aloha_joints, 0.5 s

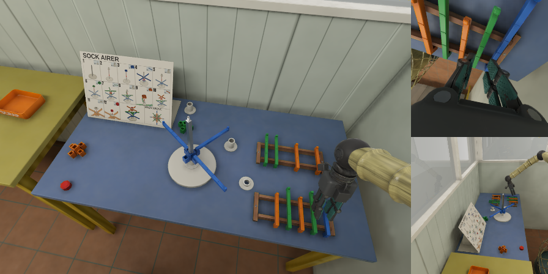R joints 110 66 34 90 -76 -74 7, 596 -623 835, -36 -4 -93, 13 -99 -1, 30. Torso joints 735. Camera 273 -302 1552, 58 14 -80, 25 -97 1
[1.927, 1.150, 0.590, 1.568, -1.322, -1.294, 0.126, 0.26, 0.735]

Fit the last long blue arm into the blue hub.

[1.927, 1.199, 0.586, 1.535, -1.332, -1.302, 0.109, 0.26, 0.735]
